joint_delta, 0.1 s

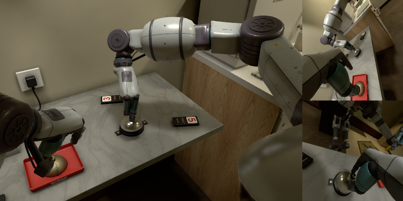R joints -37 133 65 78 139 -93 -112, 742 -307 76, 1 1 -100, -73 68 0, 17, tips 21 32 153, 23 84 155, 8 54 93. L joints 106 38 -49 119 78 -79 -13, 671 6 187, 32 -1 -95, -15 99 -6, 38, tips 22 -18 153, 22 -99 155, 8 -54 93. Torso joints 289. Camera 244 200 640, 51 -64 -58, -77 -64 2

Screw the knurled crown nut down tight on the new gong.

R494553501480433379300499t499500500i500499500m500500500 L500500500500500501500499t500500500i500500500m500500500
